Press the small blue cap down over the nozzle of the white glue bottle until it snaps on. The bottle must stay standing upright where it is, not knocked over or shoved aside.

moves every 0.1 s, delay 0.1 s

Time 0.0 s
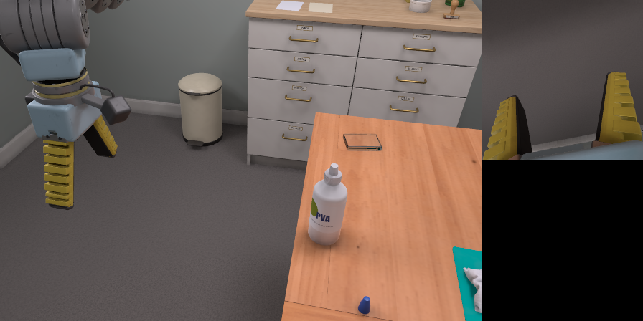C535 R447588369500600500479500402092e436532424

hold
B500498503
B500491512
B500482524
B500473536
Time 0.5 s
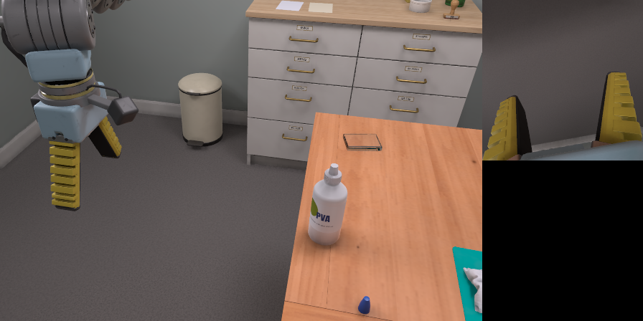C535 R450589368500600500481500402092e437532423

B499465547
B497458556
B495453564
B493450569
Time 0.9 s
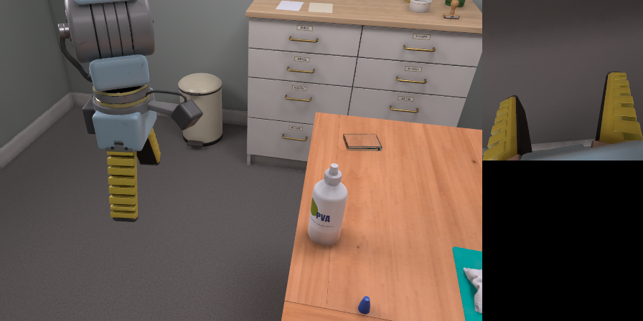C535 R469588363500600500496500400092e447532417

B490448573
B486448576
B484450577
B482453575
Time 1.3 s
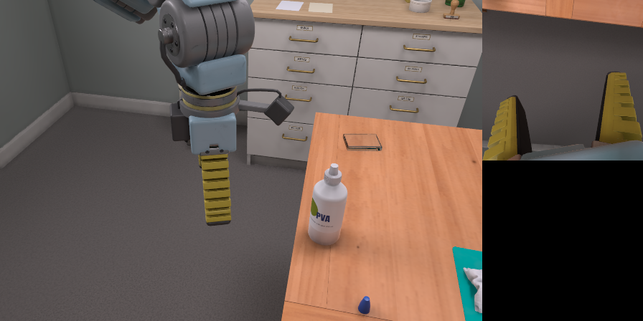C535 R494588363500600500519500402092e462532410

B480458571
B481463566
B482469559
B483476550
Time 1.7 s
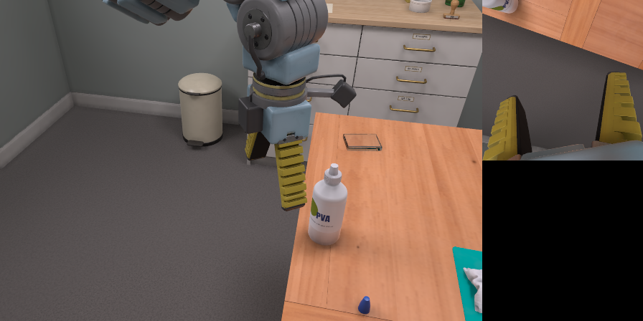C535 R514588370500600500539500408092e472532409

B486481539
B490487528
B494493517
hold
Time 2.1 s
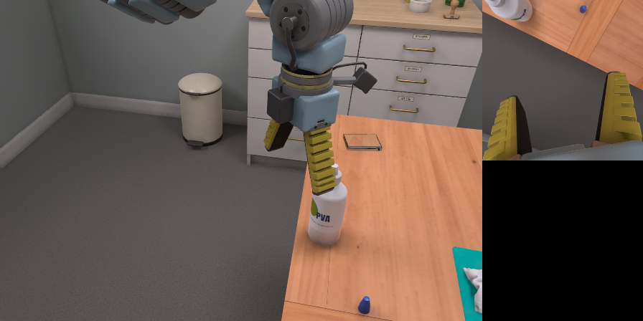C535 R521588377500600500549500413092e477532411

hold
hold
hold
hold
R500502500
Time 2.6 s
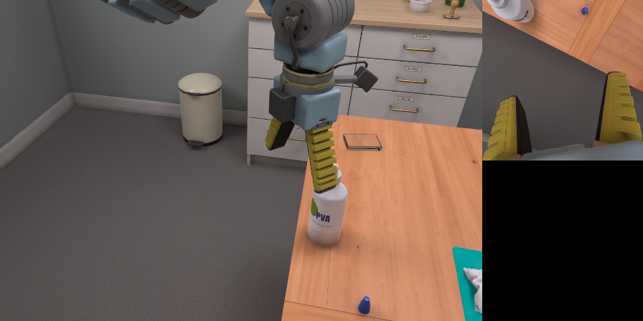C535 R522588377500600500549500413092e477532411

R500507500e500507500
R500514500e500514500
R500519500e500519500
R500523500e500522500
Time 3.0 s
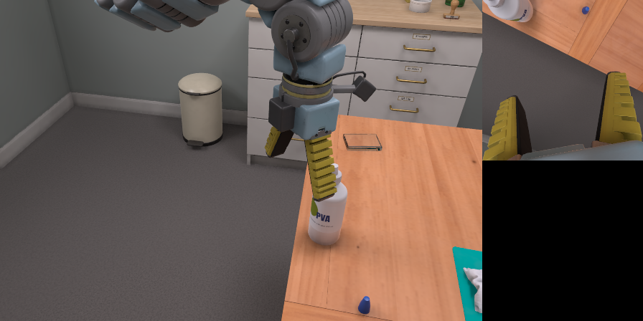C535 R522593377500600500549500413092e477535411

R500525500e499523500
R500521500e499520500
R500518500e500518500
R500518501e500518501
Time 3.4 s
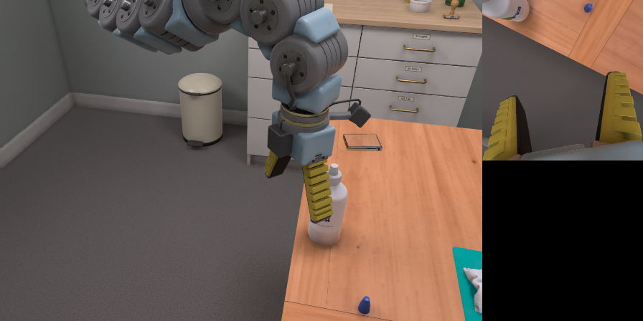C535 R522603377500600500549500413092e477544411

R500519501e500519500
R500518500e500519500
R500519499e500519500
R500518500e500518500
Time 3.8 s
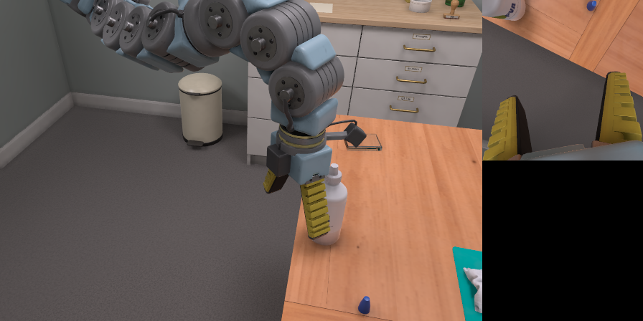C535 R522611377500600500549500413092e477553411

R500518500e500518500
R500518500e500519500
R500520500e500520500
R500520500e500520500
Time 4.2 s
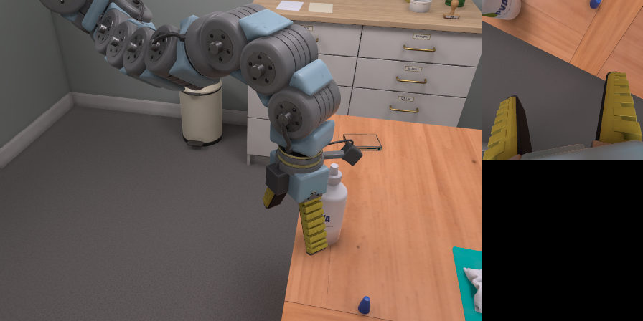C535 R522620377500600500549500413092e477561411

R500520500e500520500
R500517500e500519500
R500512500e500515500
R500506500
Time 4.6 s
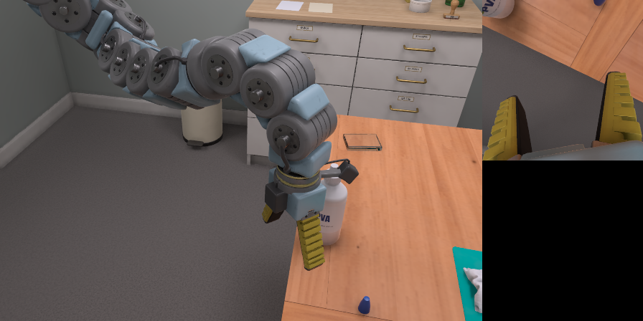C535 R522628377500600500549500413092e477570411

hold
hold
hold
hold
R506502498497506495488
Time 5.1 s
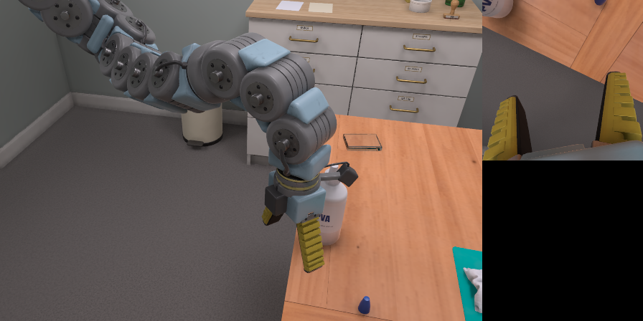C535 R522628377500600500549500413092e477572411

R513504497493512489477
R517506496492517485500e468526482
R522508496494520482483e473528484
R526509496496522481500e481530491
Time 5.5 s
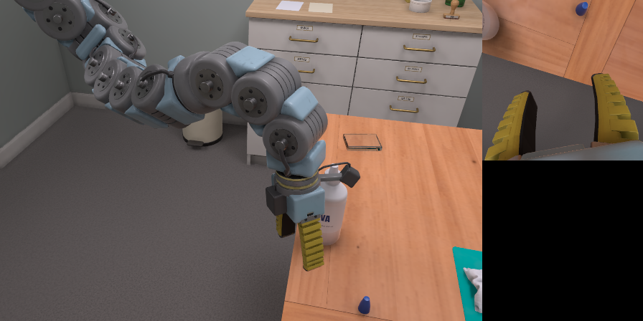C535 R526630376512599490534487407070e469578407

R528509495498524481490e490526499
R530508494501526481500e498521504
R530510494503527483500e506517509
R529511494506527486500e515512511
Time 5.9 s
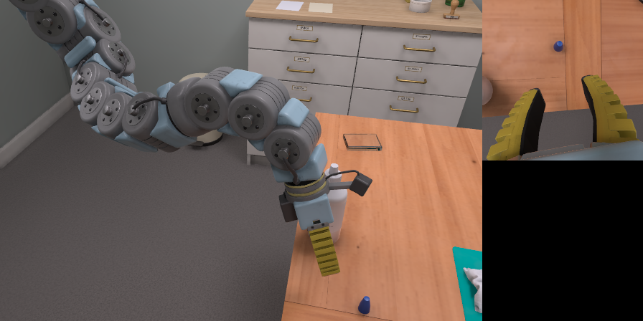C535 R538634374532593480495480402051e466588406

R529511495508527488500
R525512494507524490500
R519512497506519492500
R511508498504512495500
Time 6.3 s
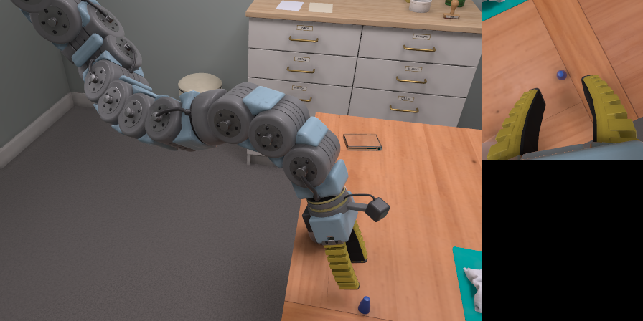C535 R550639372538589476455495411051e474592412

hold
hold
hold
R501510498500500500496
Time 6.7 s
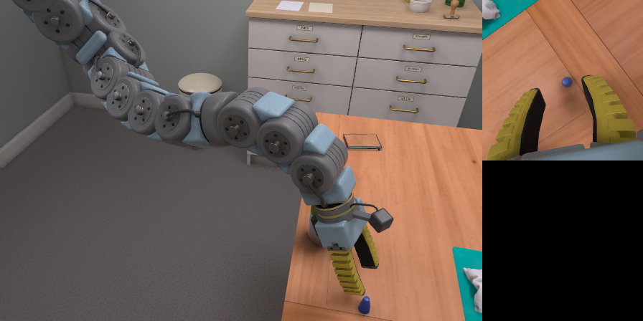C535 R553642371539588475446500416051e477592414

R502521496
R502526496
R502525498499500500496
R503520499
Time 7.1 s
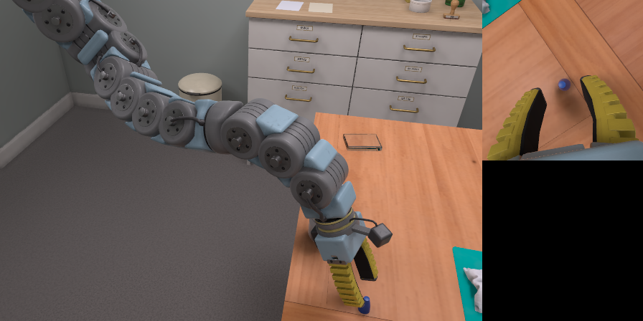C535 R553649370539589476446501416048e478595415

R503514500
R502506499
R500502500
hold
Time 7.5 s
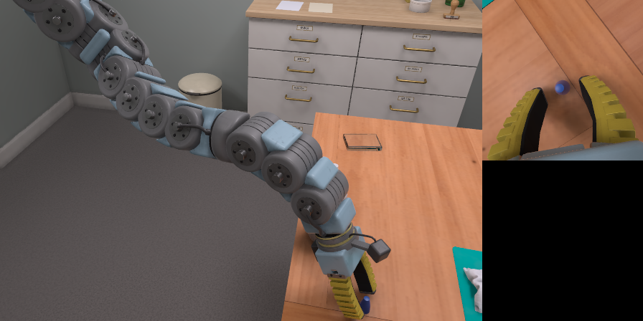C535 R554656369539589475446500416046e480597416

hold
R501499500500500499460
R501500500500500500460
R500500500500500500460
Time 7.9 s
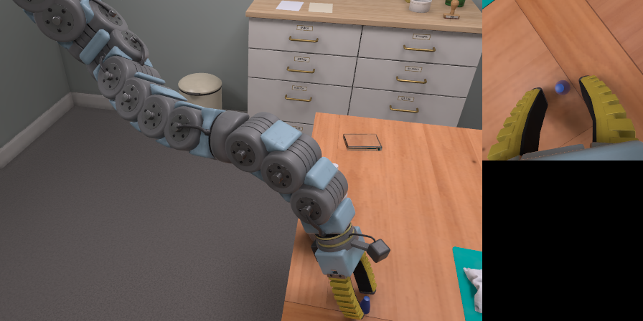C535 R554656370540588475446500416045e480598416

R501499500500500500465
R499500499500500500500
R500501500
R500499500
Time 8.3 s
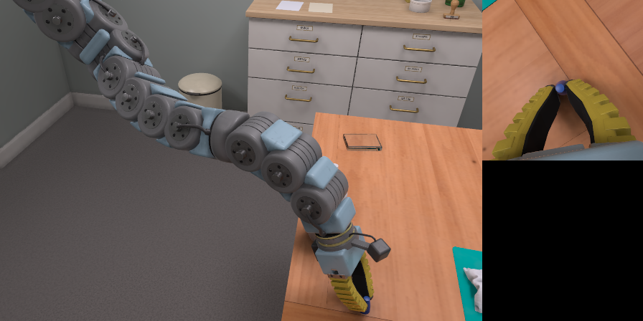C535 R554655369539588475446500416009e480597416

R500487501
R499472502
R499458505
R498451509501499500500
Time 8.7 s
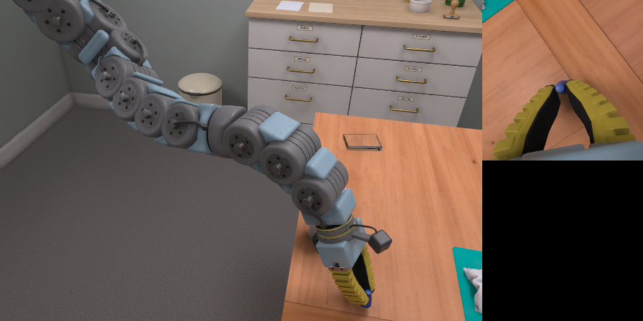C535 R554649370540588474446500416009e479595415

R497448515
R494450518501499501500
R493453524
R493455528501499501500
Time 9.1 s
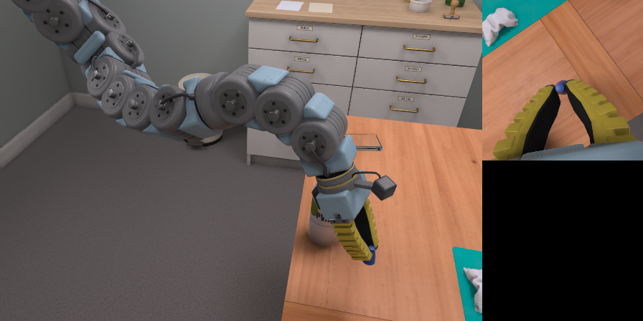C535 R552627376541588475447500415009e475586413

R492460535
R490464538
R488472543501499501500
R488480546
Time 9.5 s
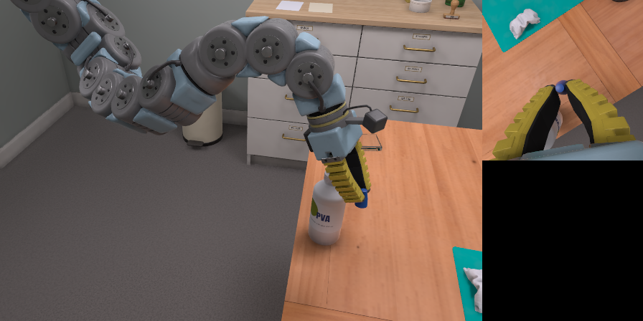C535 R549608391541588475448500415009e471577412

R489490544
R491497539
R492503529
R495505521501499501500
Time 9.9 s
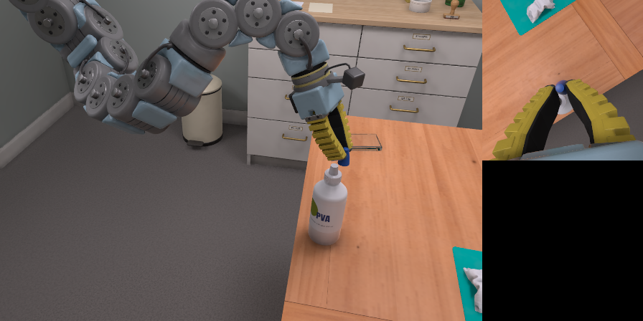C535 R544603409541588475448500414009e470574415

R497504511
hold
R500500500
hold
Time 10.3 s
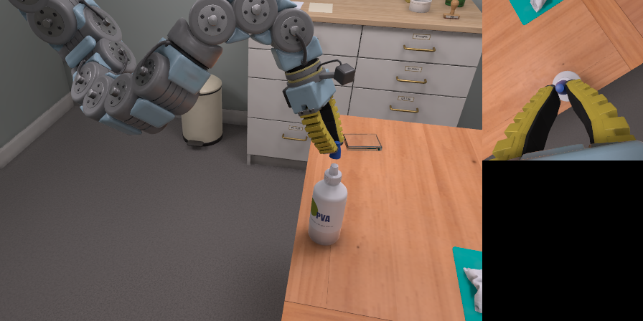C535 R542604415540588476449500414009e469575416

hold
hold
R501508500
R502515500
R500517501e494507501
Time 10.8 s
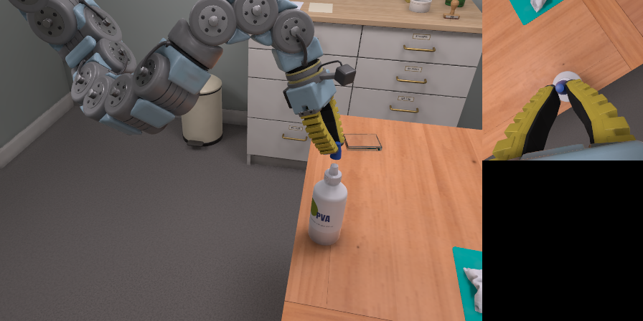C535 R543605415540588476449500414009e469575416

R499515500
R499513500
R500511500
R500509500
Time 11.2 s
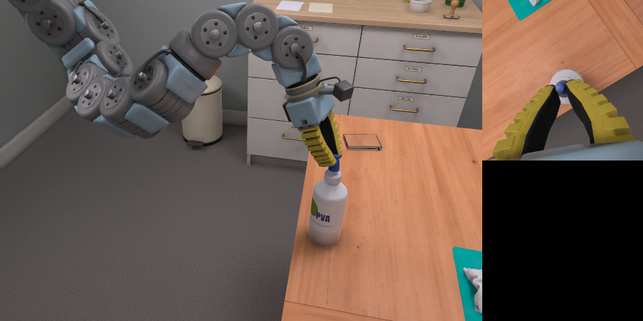C535 R543612415540588476449500414009e467579416

R499510500
R499511500
R499512500
R499511501e503509504
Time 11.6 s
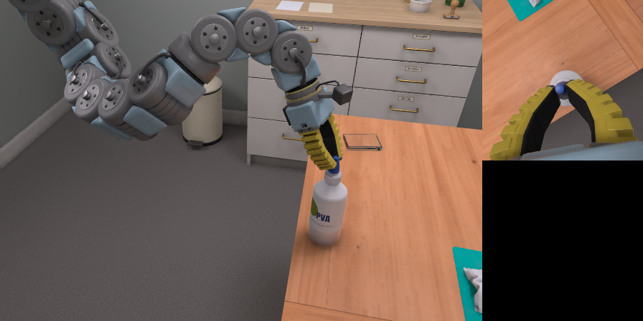C535 R543613415542588476449500414012e466580416

R498510501e504509503
Re502506502
hold
R498508501
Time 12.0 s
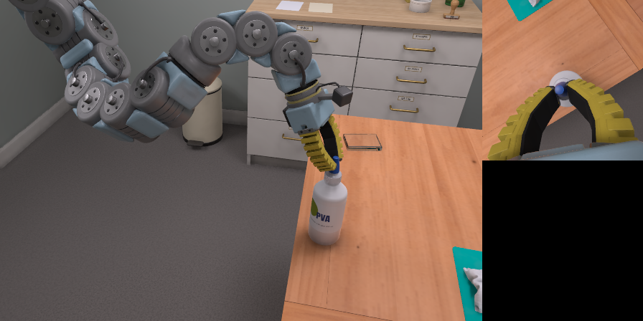C535 R543614415542588476449500414013e466581417

R498503501
R498498501
R499497501
R500497501
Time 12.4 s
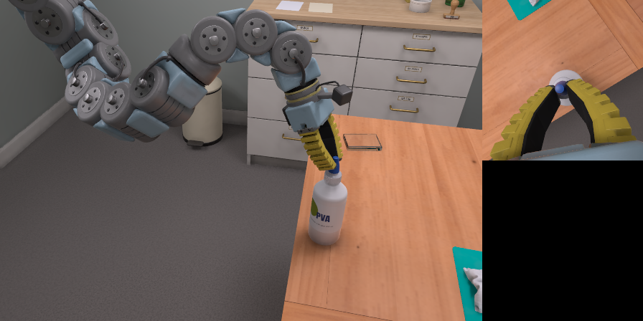C535 R543613415541588476449500414010e467581417

R501497501
hold
hold
hold
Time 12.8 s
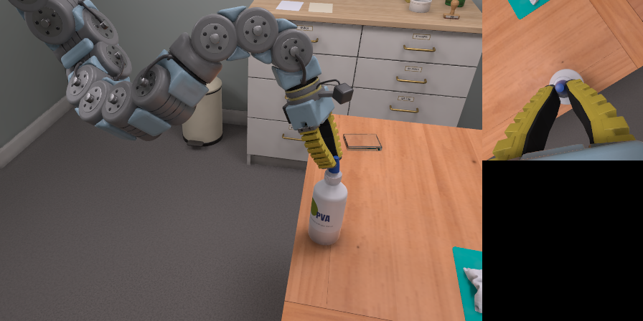C535 R543612415540588476449500414009e467580417

R500499500
R500501500500500500534
hold
hold
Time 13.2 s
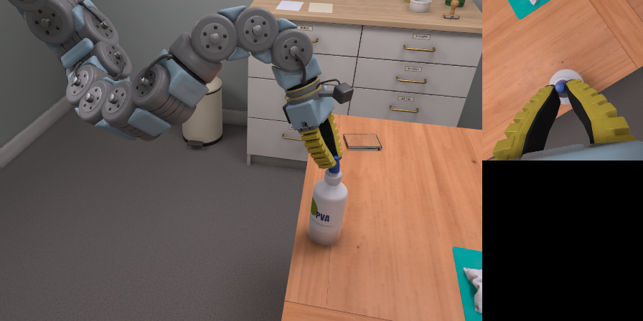C535 R543612415540588476449500414013e467580417

hold
R500498500500500500510
R497490501498500498500
R494481503497500496509
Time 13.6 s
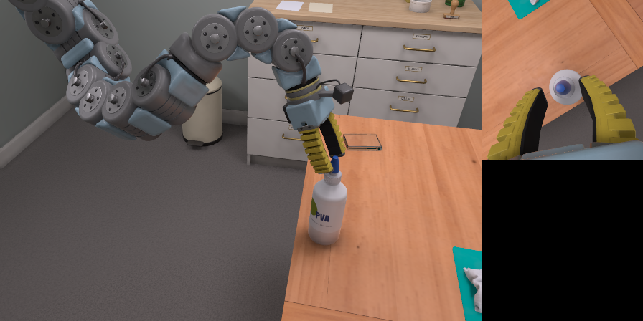C535 R543612415540588476449500414051e468580417

R492475505498500496500
R492471505499500497500e493477492
R492474504
R493480504
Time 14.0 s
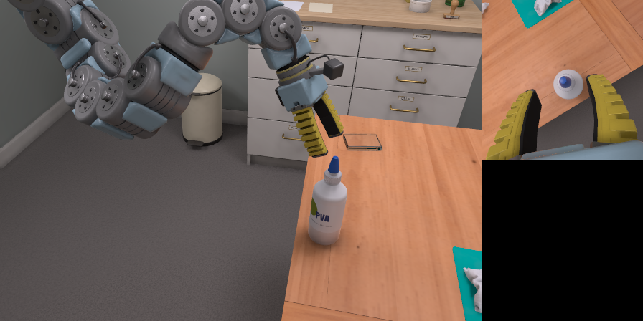C535 R540601417546585473449500414061e465574414

R496489502
R499496500
hold
hold
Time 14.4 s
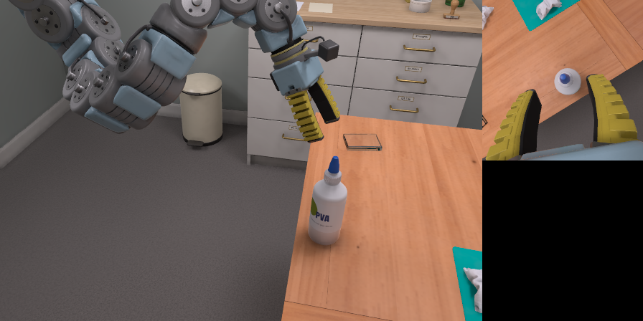C535 R538596418546585473449500414061e464568413

hold
hold
hold
hold
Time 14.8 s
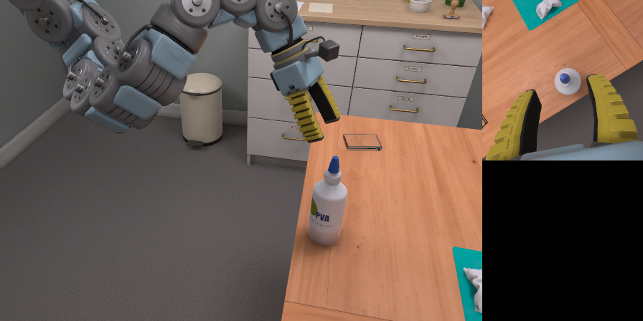C535 R538596418545585474449500414061e464568413

hold
hold
hold
hold
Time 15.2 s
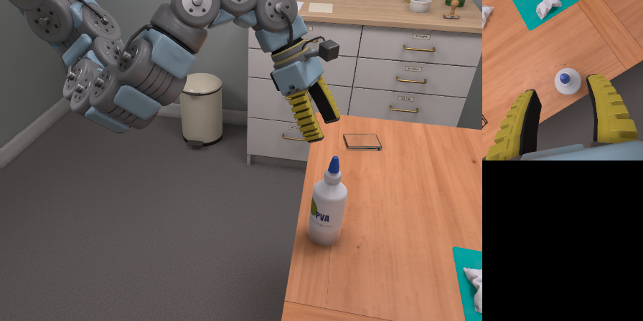C535 R538596418545585474449500414061e464568413

done
